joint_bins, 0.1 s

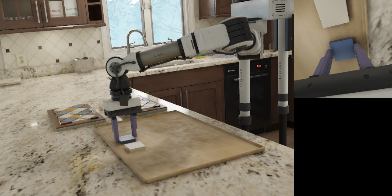R joints -43 102 104 83 77 78 -122, 826 30 25, 0 0 -100, 100 -9 0, 49. Torso joints 688. Base. Camera 1201 925 348, -45 -87 -21, -88 48 -9

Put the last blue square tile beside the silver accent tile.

128 130 127 128 127 129 128 100 128 128 128 128
